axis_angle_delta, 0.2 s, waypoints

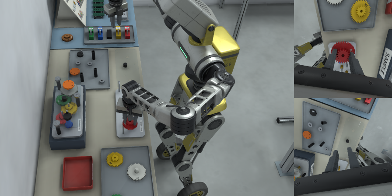R 295 -394 1121, 0 0 -100, -97 -26 0, 26. L 396 119 991, 0 0 -100, 84 -54 0, 34. Base. Camera 726 1016 2261, -27 -60 -76, -93 36 5

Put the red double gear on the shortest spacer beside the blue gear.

right position: 0.0 0.0 0.0; rotation: 0.12 -0.13 0.98 0.6
left position: -1.2 -8.5 -1.3; rotation: -0.10 -0.09 0.99 1.4; gripper: 2.4
base: 0.0 0.0 0.0
